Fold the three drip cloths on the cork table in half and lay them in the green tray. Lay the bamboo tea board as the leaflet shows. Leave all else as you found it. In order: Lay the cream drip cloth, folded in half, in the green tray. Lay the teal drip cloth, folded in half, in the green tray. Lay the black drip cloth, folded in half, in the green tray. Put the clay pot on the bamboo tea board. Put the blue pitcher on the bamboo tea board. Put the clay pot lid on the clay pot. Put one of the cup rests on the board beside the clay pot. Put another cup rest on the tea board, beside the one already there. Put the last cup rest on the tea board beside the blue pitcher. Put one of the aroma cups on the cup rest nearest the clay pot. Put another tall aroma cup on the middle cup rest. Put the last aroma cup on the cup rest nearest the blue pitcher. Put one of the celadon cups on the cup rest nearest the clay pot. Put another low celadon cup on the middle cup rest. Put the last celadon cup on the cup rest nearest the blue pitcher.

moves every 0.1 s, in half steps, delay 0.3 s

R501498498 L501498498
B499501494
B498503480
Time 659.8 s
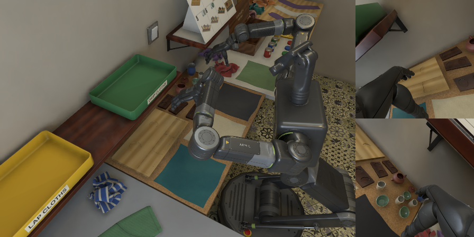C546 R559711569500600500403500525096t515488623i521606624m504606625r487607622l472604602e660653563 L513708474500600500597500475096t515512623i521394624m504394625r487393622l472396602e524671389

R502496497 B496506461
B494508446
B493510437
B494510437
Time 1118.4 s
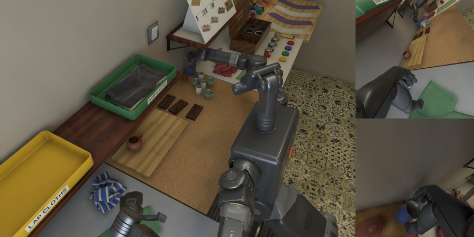C546 R524739605495598521475478594068t515505624i521588625m504588625r488589622l473590609e604694535 L466726356499599510508510401046t515484624i521423625m504422625r487422622l472420609e526673279

R502508501496500499500t500499500i500500501m500499500
R500504500i500501500
R501502498
R501500498
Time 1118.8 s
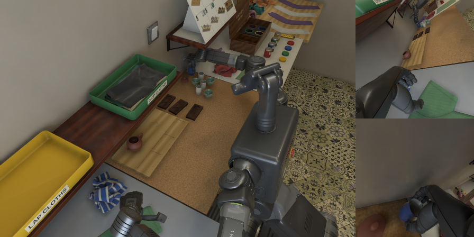C546 R524743605495598518475482595063t515509624i521586625m504587625r488588622l472590609e603695535 L466726356499599510508510401046t515484624i521423625m504422625r487422622l472420609e526673279

hold
hold
Rt500502500i500498500r499497500l500498500
Rt500508500i500495500m500498500
Rt500501500i500499500m500499500r500496500l500498500
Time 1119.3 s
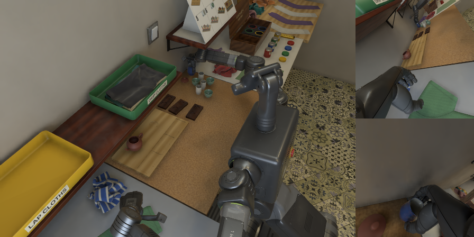C546 R524743605496598517475483595064t515507624i521587625m504587625r488588622l472589609e602695535 L466726356499599510508510401046t515484624i521423625m504422625r487422622l472420609e526673279

Rt500505500i500497500m500497500
Rt500501500i500498500l500499500
Rt500502500i500498500m500499500r500498500l500497500
Rt500508499i500495500m500497500
Rt500501500i500499500m500499500
Rt500506500i500496500m500497500r500497500l500498500
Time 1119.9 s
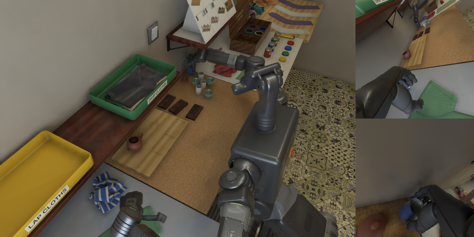C546 R524743605496598517475483595055t515513625i521582625m504584625r488584622l472585610e602695535 L466726356499599510508510401046t515484624i521423625m504422625r487422622l472420609e526673279

Rt500498500i500499500m500497500
Rt500499500i500500501m500499500r500496500l500497500
Rt500505500i500497500m500499500r500495500l500496500
Rt501513498i500493499m500498499
Rt501517497i500491499m500496499r500498500
Ri500491499
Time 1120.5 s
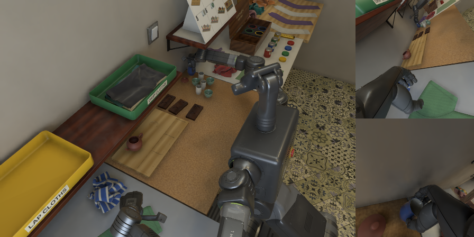C546 R524743605496598517475483595050t515515624i521580626m504581625r488579622l472581610e602695535 L466726356499599510508510401046t515484624i521423625m504422625r487422622l472420609e526673279

Rt501516497i500489498m500495499r500498500l500497500
Ri499488498
Rm500494499r500498500
hold
hold
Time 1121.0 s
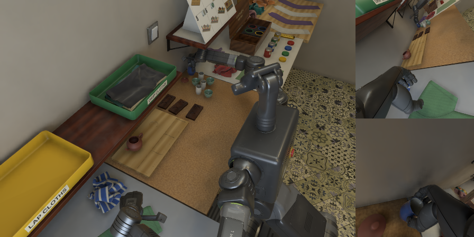C546 R524743605496598517475483595045t515519624i521579625m504580625r488575622l472577610e602695535 L466726356499599510508510401046t515484624i521423625m504422625r487422622l472420609e526673279

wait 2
R502484497502500501500t501514497i500490499m500496499
R503470492506500502500m500496500
R504452481510496503500
R502446467512492504500e539480502
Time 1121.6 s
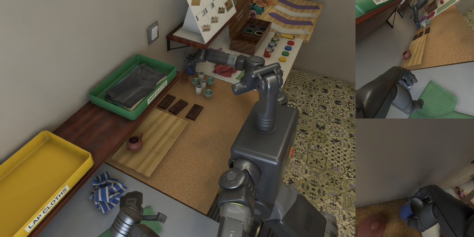C546 R524743605496598517475483595045t515519624i521579625m504579625r488574622l472575610e602695535 L466726356499599510508510401046t515484624i521423625m504422625r487422622l472420609e526673279

R500452453512488504500t501513498
R496468442510486503500i500491499
R492484437506484502500t500512498m500497499
R490492433502482501500
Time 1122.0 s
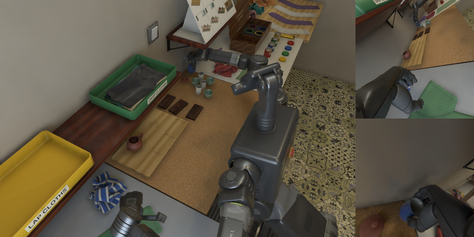C546 R524736602494597522473477594045t515519624i521579625m504579625r488574622l472575610e607693535 L466726356499599510508510401046t515484624i521423625m504422625r487422622l472420609e526673279

R488496433502482501500
R486496432502482501500t501511498
R483496432500480500500t501512498
R482496434498478499500
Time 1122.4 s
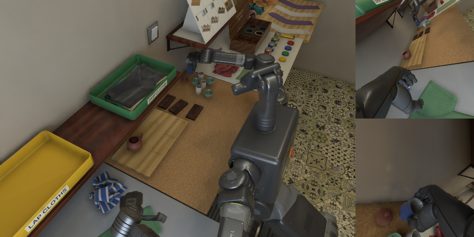C546 R523732590489596526464472589045t515519624i521579625m504579625r488574622l472575610e614691535 L466726356499599510508510401046t515484624i521423625m504422625r487422622l472420609e526673279

R480498437498476499500
R478498436498476499500
R478498436498476499500e500492500
R478498436497476498500
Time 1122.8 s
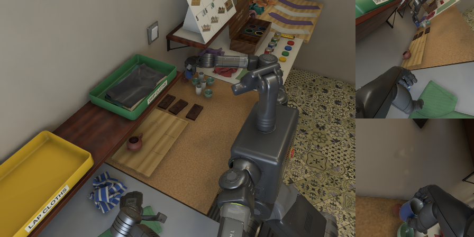C546 R520731577486596525453471583045t515519624i521579625m504579625r488574622l472575610e617691535 L466726356499599510508510401046t515484624i521423625m504422625r487422622l472420609e526673279

R477498438497474498500
R475500436498474499500
R476498439498476499500
R475498436498476499500
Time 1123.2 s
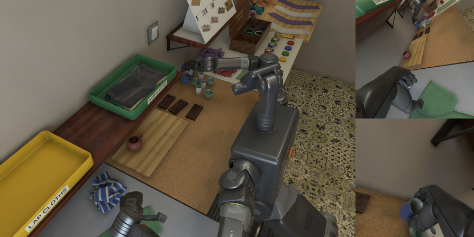C546 R515732565483596522439472574045t515519624i521579625m504579625r488574622l472575610e618690535 L466726356499599510508510401046t515484624i521423625m504422625r487422622l472420609e526673279

R474498438498476499500
R471500438498476499500
R470500440496476499500
R470500440496476499500
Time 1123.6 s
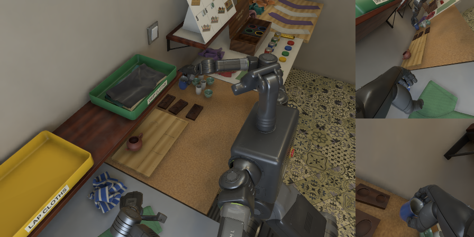C546 R510732552481597518427474563045t515519624i521579625m504579625r488574622l472575610e616691535 L466726356499599510508510401046t515484624i521423625m504422625r487422622l472420609e526673279

R469498442498476499500e478496503
R469498442500476497500
R468498443500476497500
R467500440498478499500t502513498i499491499m501497499
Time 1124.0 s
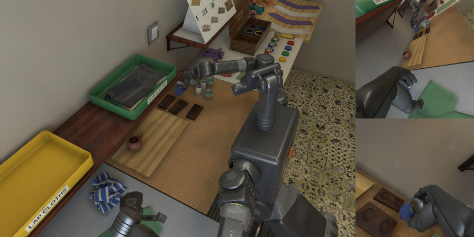C546 R504732540479597513418476551045t515519624i521579625m504579625r488574622l472575610e613692535 L466726356499599510508510401046t515484624i521423625m504422625r487422622l472420609e526673279

R468500443498478499500
R466502442498478499500
R465502444500478497500
R466502442500478497500t501514498m500496500e457498498
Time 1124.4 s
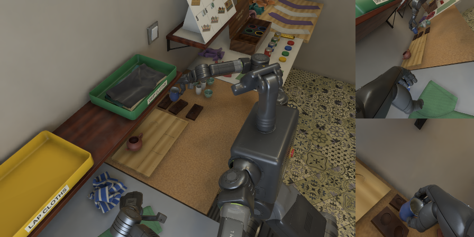C546 R497732528479597509410477537045t515519624i521579625m504579625r488574622l472575610e606692536 L466726356499599510508510401046t515484624i521423625m504422625r487422622l472420609e526673279

R468502443498478499500e458496496
R466502442500478500500
R466502442500478500500
R465502444500478497500t501512498m500497499
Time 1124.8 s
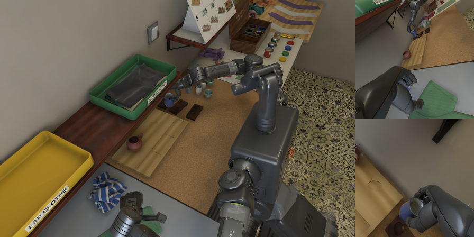C546 R490733517480598506405479524045t515519624i521579625m504579625r488574622l472575610e598693535 L466726356499599510508510401046t515484624i521423625m504422625r487422622l472420609e526673279

R465502446500478497500t501511498i499492499
R465504444500478497500t501510498
R465504444498478499500
R465504446498478499500t501511498e451498486
